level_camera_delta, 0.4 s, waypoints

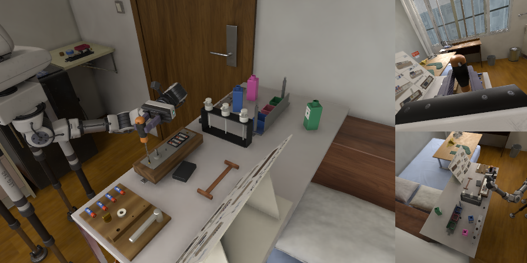R -217 475 694, -46 7 -89, -89 -1 46, 31. Base. Camera 679, -4 59 81, 100 7 0

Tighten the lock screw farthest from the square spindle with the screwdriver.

R510462518499449500470 B500500500
